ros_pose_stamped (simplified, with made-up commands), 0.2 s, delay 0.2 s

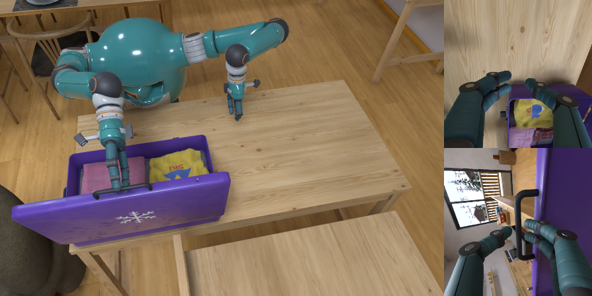R 815 -54 447, 91 0 -42, -42 0 -91, 18, tips 0 -18 145, 12 18 146, -12 17 146. L 431 317 202, 10 0 -99, 99 0 10, 21, tips 0 20 145, 12 -18 147, -12 -18 147. Base. Camera 1256 78 1097, -60 14 -79, 21 98 1
right_pose: {position: {x: 0.8146, y: -0.0545, z: 0.4469}, orientation: {x: -0.596, y: 0.595, z: -0.383, w: 0.378}}
right_gripper: {position: 0.0184}
right_thumb: {thumb_x: 0.0000, thumb_y: -0.0179, thumb_z: 0.1452}
right_index: {index_x: 0.0115, index_y: 0.0177, index_z: 0.1459}
right_middle: {middle_x: -0.0115, middle_y: 0.0174, middle_z: 0.1463}
left_pose: {position: {x: 0.4314, y: 0.3166, z: 0.2017}, orientation: {x: 0.706, y: 0.706, z: 0.038, w: 0.035}}
left_gripper: {position: 0.0210}
left_thumb: {thumb_x: 0.0000, thumb_y: 0.0197, thumb_z: 0.1454}
left_index: {index_x: 0.0115, index_y: -0.0183, index_z: 0.1468}
left_middle: {middle_x: -0.0115, middle_y: -0.0184, middle_z: 0.1469}
base: {forward: 0.0000, left: 0.0000, turn_left: 0.000}

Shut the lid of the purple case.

right_pose: {position: {x: 0.8160, y: -0.0571, z: 0.4452}, orientation: {x: -0.600, y: 0.605, z: -0.373, w: 0.367}}
right_gripper: {position: 0.0025}
right_thumb: {thumb_x: 0.0000, thumb_y: -0.0179, thumb_z: 0.1464}
right_index: {index_x: 0.0115, index_y: 0.0165, index_z: 0.1475}
right_middle: {middle_x: -0.0115, middle_y: 0.0171, middle_z: 0.1471}
left_pose: {position: {x: 0.4318, y: 0.3164, z: 0.2015}, orientation: {x: 0.706, y: 0.706, z: 0.038, w: 0.035}}
left_gripper: {position: 0.0212}
left_thumb: {thumb_x: 0.0000, thumb_y: 0.0195, thumb_z: 0.1458}
left_index: {index_x: 0.0115, index_y: -0.0186, index_z: 0.1469}
left_middle: {middle_x: -0.0115, middle_y: -0.0181, middle_z: 0.1470}
